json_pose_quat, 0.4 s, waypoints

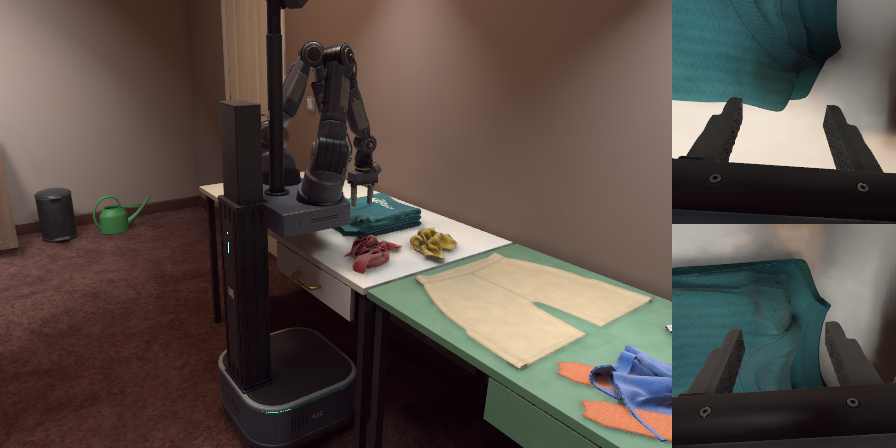R 281 -93 916, -2 0 -100, -100 -2 2, 64. L 283 111 915, -2 1 -100, -100 -2 2, 64. Base. Camera -860 -1586 1491, 53 78 -33, 83 -56 2
{"right": {"position": [0.281, -0.093, 0.916], "rotation": [0.009, 0.715, -0.699, -0.008], "gripper": 0.064}, "left": {"position": [0.283, 0.111, 0.915], "rotation": [0.006, 0.715, -0.699, -0.010], "gripper": 0.064}, "base": [0.000, 0.000, 0.000]}

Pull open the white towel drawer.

{"right": {"position": [0.281, -0.094, 0.935], "rotation": [0.009, 0.715, -0.699, -0.007]}, "left": {"position": [0.283, 0.111, 0.936], "rotation": [0.007, 0.715, -0.699, -0.011]}}
